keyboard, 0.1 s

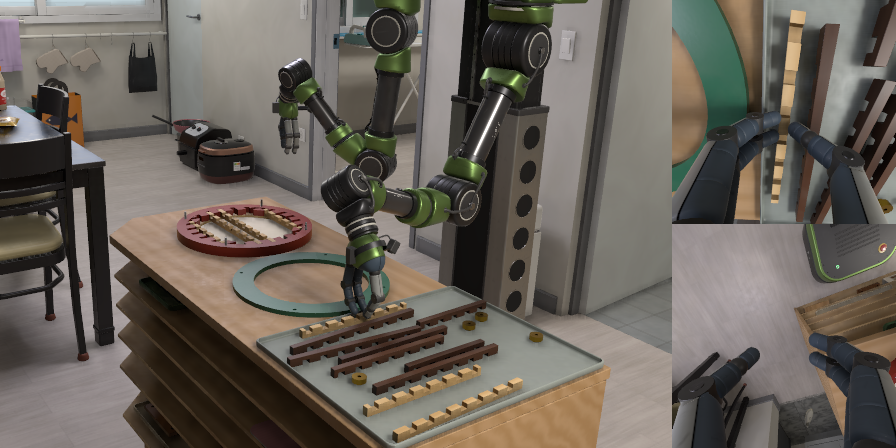R -129 558 2378, 0 100 0, 34 0 -94, 54, tips 0 -36 145, 12 35 147, -12 35 147. L 73 655 1435, 0 100 0, 57 0 -82, 8, tips 0 13 145, 12 -12 147, -12 -12 147. Base. Camera 1527, 1 32 95, 100 -3 0

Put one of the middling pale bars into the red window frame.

R> x1 L> x1
